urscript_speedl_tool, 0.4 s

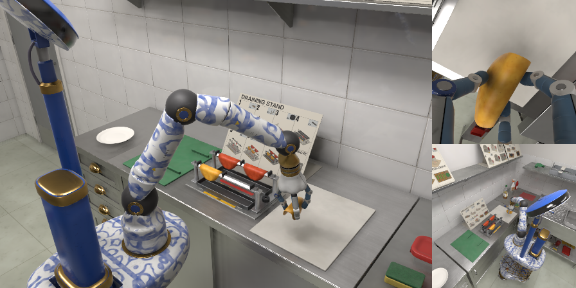R 227 796 1025, 16 99 3, 82 -11 -56, 48, tips 0 -33 147, 27 17 146, -26 17 146. Base. Camera 1816, -2 47 88, 100 4 0

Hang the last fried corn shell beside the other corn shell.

speedl(in_tool([0.069, -0.185, -0.064, 0.13, 0.12, -1.22]), a=5)
rq_move(172)
set_thumb([0.000, 0.000, 0.000])
set_index([0.000, 0.000, 0.000])
set_middle([0.000, 0.000, 0.000])
set_base([0.000, 0.000, 0.000])
